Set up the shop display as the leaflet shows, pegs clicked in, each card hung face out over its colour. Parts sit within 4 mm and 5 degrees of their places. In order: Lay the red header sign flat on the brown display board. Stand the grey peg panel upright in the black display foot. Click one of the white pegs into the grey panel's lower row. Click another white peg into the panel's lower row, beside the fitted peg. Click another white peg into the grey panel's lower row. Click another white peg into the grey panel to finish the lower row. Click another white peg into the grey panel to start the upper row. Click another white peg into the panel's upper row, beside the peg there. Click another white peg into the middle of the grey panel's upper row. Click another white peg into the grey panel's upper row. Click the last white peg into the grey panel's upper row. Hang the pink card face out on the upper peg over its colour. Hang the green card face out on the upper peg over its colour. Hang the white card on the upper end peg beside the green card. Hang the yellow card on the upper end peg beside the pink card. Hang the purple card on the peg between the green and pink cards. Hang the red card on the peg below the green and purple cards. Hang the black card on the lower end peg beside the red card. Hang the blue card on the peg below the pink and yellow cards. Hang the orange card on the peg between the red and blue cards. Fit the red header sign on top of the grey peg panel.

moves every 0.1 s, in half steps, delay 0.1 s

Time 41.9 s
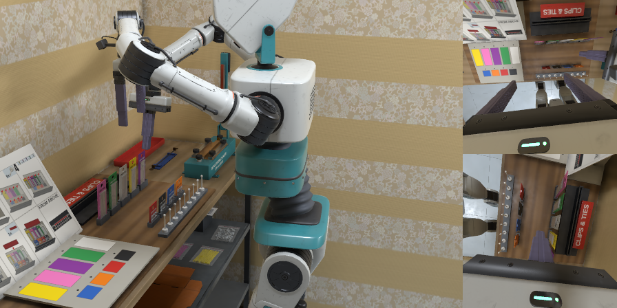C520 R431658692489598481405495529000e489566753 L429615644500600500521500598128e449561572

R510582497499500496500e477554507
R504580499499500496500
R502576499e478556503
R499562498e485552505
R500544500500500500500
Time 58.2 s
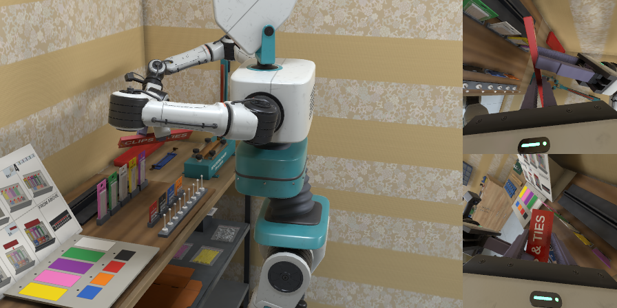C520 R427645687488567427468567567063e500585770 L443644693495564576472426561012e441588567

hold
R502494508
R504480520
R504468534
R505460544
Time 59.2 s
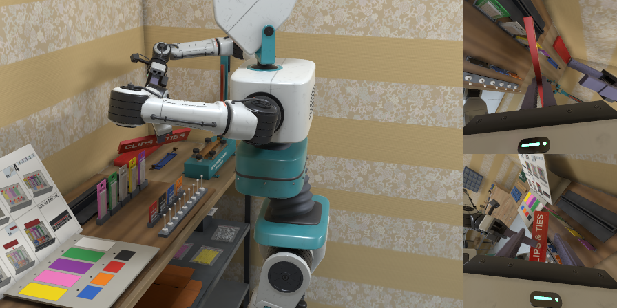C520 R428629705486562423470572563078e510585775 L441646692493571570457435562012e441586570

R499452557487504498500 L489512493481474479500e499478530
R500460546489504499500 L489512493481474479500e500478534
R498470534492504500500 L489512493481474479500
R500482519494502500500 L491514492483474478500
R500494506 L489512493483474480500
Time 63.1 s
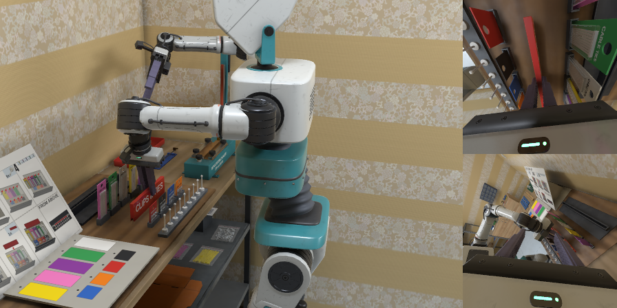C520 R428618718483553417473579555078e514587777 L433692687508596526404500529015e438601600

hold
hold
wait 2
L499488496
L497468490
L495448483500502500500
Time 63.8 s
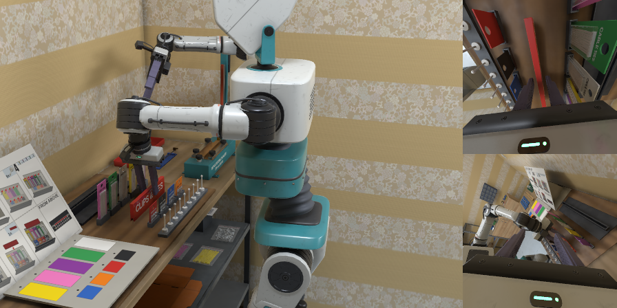C520 R428618718483553417473579555078e514587777 L433691686508596526404500529032e438601599

L495434478501506502500
L497428470499514503500
L497426457497528505500
L497428451496538508500
L497430449496542508500
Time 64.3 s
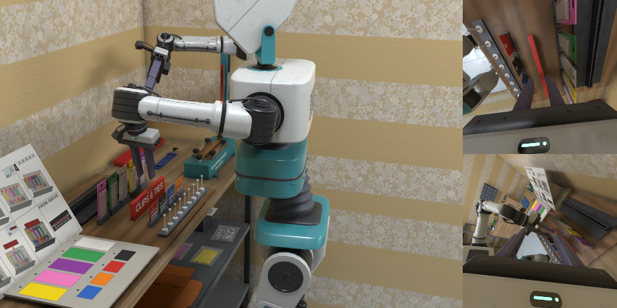C520 R428618718483553417473579555078e514587777 L431672678508597525410497543032e438591590

L497432449494542508500e508460464
L497432449495542510500
L499432450495544510500
L497432449496544508500
L495432449496542508500
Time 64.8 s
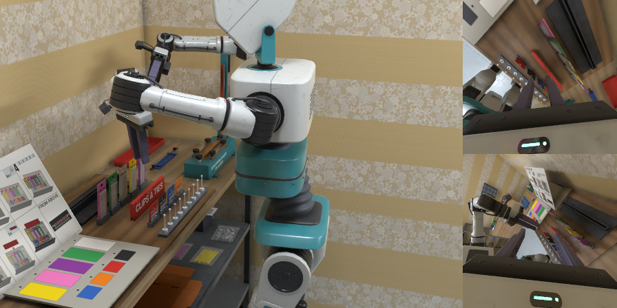C520 R428618718483553417473579555078e514586777 L431653664508598517435492576032e440581580

L497432449494542508500
L497430449494542508500
L497430449495542510500
L497434451497542509500e518470471
L496438453496540508500
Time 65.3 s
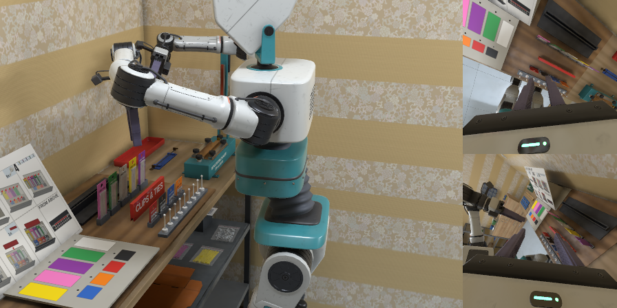C520 R428618718483553417473579555078e514586777 L430634650505599511471491595032e444574570

L496448461495532506500
L497462471497524503500
L497478484497514503500
L498490494
hold
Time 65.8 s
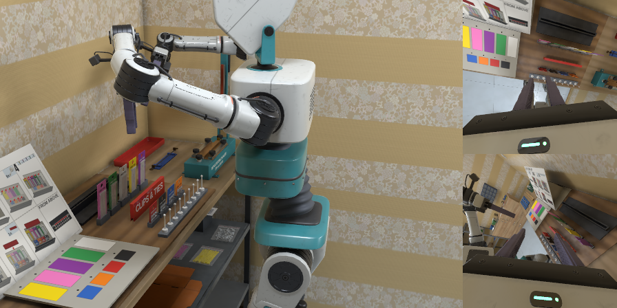C520 R428618718483553417473579555078e514587777 L429623642502600508494492600032e447570565

hold
hold
L500502500
L503504503501500497500
L507506508505498494500
L513508515506496492500
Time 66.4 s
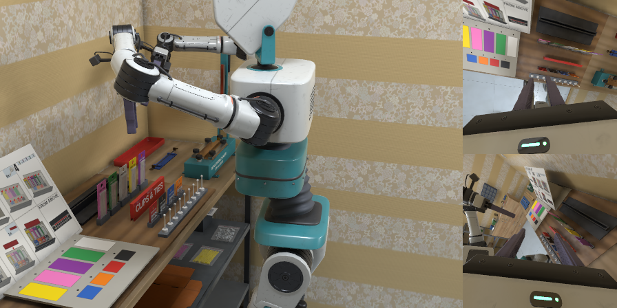C520 R428618718483553417473579555078e514587777 L429624642504600508494492599032e447570566

L519512519507496489500
L525516526510494484500
L530518530512492479500
L536518537513490475500
L540518542515490472500
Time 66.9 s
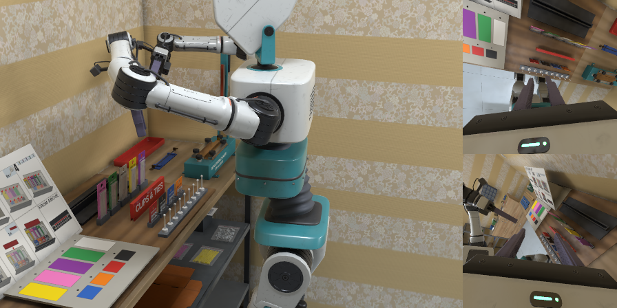C520 R428618718483553417473579555078e514587777 L436628649517597518486485598032e445574566

L546516547516486470500
L551512549517484466500
L553506551517482459500
L553500555517480455500e487562500
L553494557518476450500
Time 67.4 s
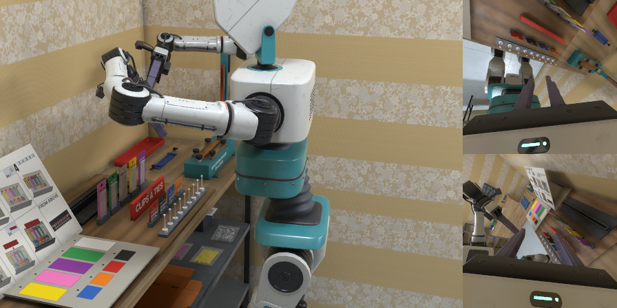C520 R428618718483553417473579555078e514587777 L449631662543583536466479591032e442584567

L551486557516474445500
L545478557513472441500
L537470558512472436500e499576503
L525464555512470431500
L512460553509468426500
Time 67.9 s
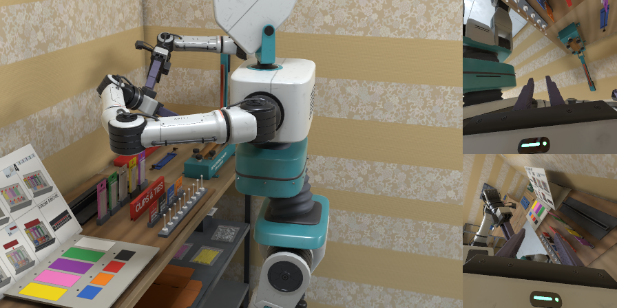C520 R428618718483553417473579555078e514586777 L461625678567545559436496577032e440602568

L498456549505468421500
L488450543506472417500e518586499
L483442534509476414500e525592499
L482428522510484409500e530590503
L480414510515494407500
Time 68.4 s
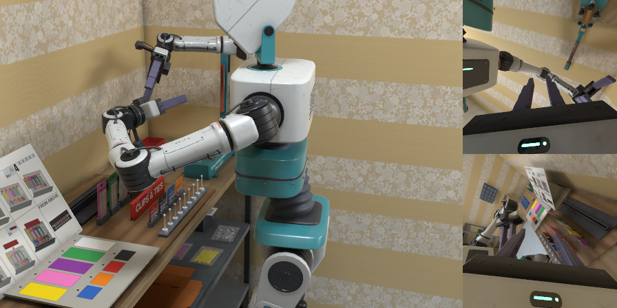C520 R428618718483553417473579555078e514586777 L459611690562488577434546560032e444624568

L472408496519500406500
L454412481521502404500
L435424466522506401500
L417446454524510401500
L401470445526514400500e578588514
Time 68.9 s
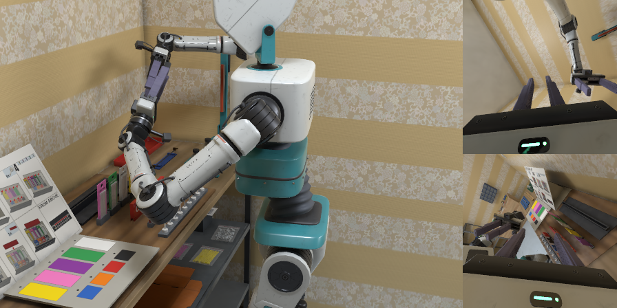C520 R428618718483553417473579555078e514586777 L447589685525432569494570571032e455646570

L391498437528516399500
L388526430530518401500
L391552425533520402500
L397576423534520406500
L411596421537522409500
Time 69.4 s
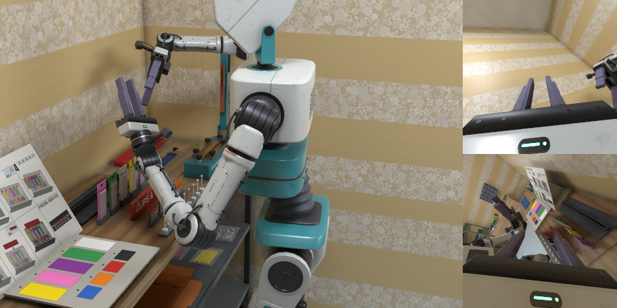C520 R428618718483553417473579555078e514586777 L417595667462422550557523579032e478667572

L425612419542520414500
L440626420544518417500
L455636422543516422500
L474640422540514427500
L491638423540512431500e620506522
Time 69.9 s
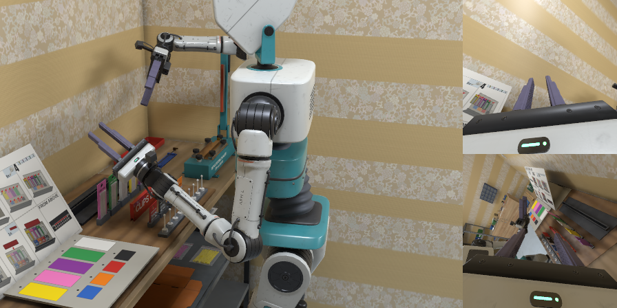C520 R428618718483553417473579555078e514586777 L400628645419454537559446560032e507676572

L509634422539510438500e620496528
L526628421539508444500e616486523
L540618421538504448500e609478521
L555604420538502455500e605470520
L564588417538500461500e598464520
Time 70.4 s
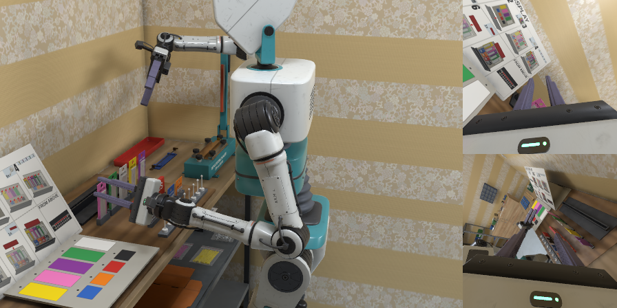C520 R428618718483553417473579555078e514586777 L406663624407490534520406528032e538674576

L570572414536498466500e593458522
L568558408529498472500e579456520
L561540406519496480500e562460518
L550524411510496486500e545470517
L542516418504496492500e531478518
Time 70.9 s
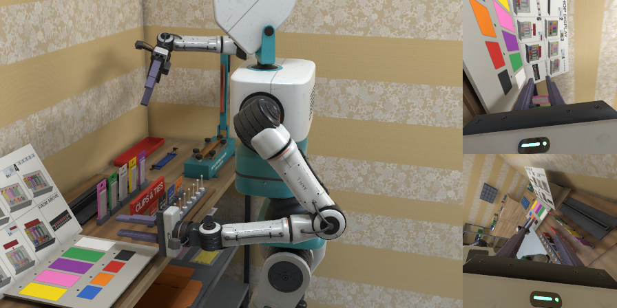C520 R428618718483553417473579555078e514586777 L424679599406506532494400502032e561663581

L539510423498496494500e524482518
Re499492498 L541508429496498495500e520482517
L543506435498498494500e517484516
L542506441498498494500e517484516
L540502448496498495500e515486514
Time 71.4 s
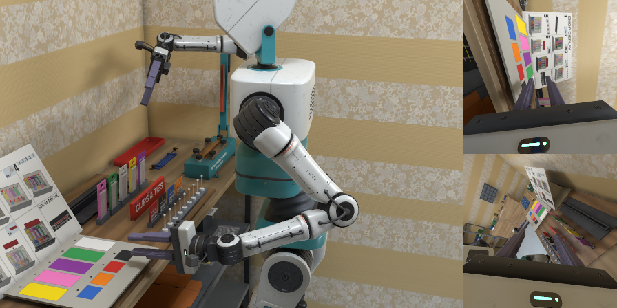C520 R428618718483553417473579555078e514586777 L436681579405512530488401502032e568657585

L540500454496498495500e514486512
L540500459498498494500e514488510
L537500465498500494500e512488511
L533498471497500497500e509490510
L528498475497500497500e507492508
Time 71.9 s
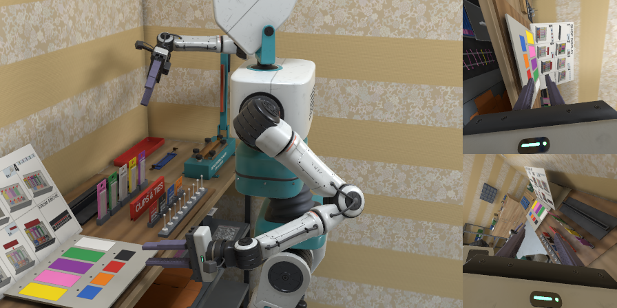C520 R428618718483553417473579555078e514586777 L447681568406518529483402505032e572653588

L525498480e506492506
L520498483499500498500e506494506
L515500487499498498500e504496505
L508500493e503498503
Le501498502
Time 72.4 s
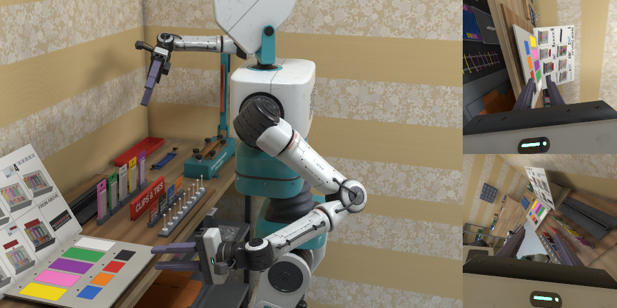C520 R428618718483553417473579555078e514586777 L453681563406520528480402506032e574651589

L500498500
hold
L500500500
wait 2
Le510488478
Le519478465
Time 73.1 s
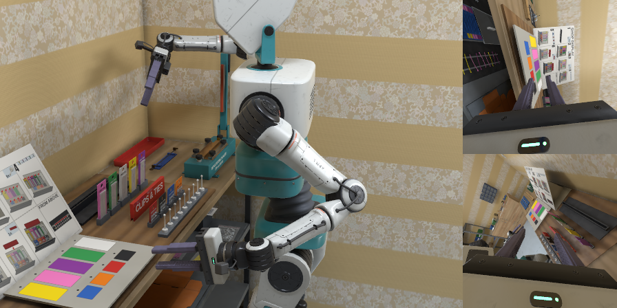C520 R428618718483553417473579555078e514586777 L453681563406520528481402506032e574651590

L498506501500502500496
L494520502502500506500e491510497
L490536501504500511500e474530512
L486550502505500517496e460546519
L476552505506500519500e454550512
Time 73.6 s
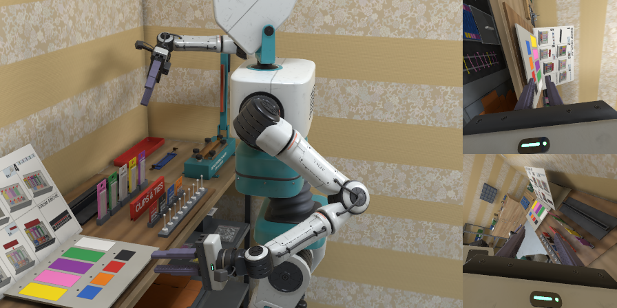C520 R428618718483553417473579555078e514586777 L452685563406516529485401505028e573651586

L469546509505500515496e457540497
L468534510504500511500e466528485
L471522509502500508496e476520484
L481512506501500504500e486512488
L492506502
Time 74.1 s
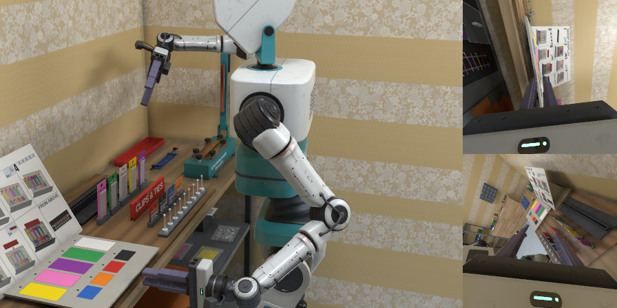C520 R428618718483553417473579555078e514586777 L444696565404501529499400500016e563661585

hold
hold
hold
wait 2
L496500501
L490500503
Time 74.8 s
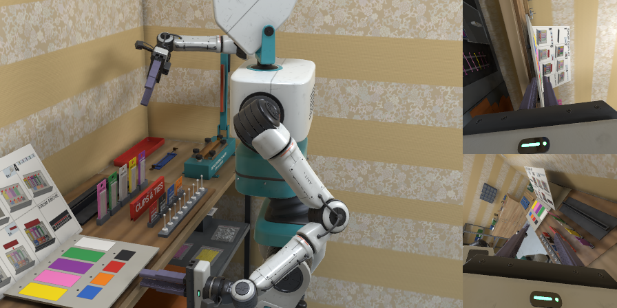C520 R428618718483553417473579555078e514586777 L443696565404501529499400500016e562662585

L488502502501500502500e495502489
L488502502
L490502503
L491500505
L490502503
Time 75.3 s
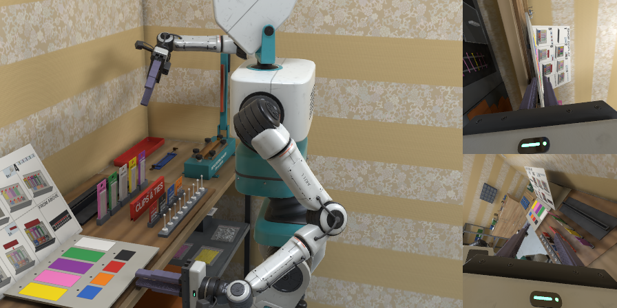C520 R428618718483553417473579555078e514586777 L440697566404500529500400500016e561663583

L490504503
L492506502
L494504502
L492504502
L489504504
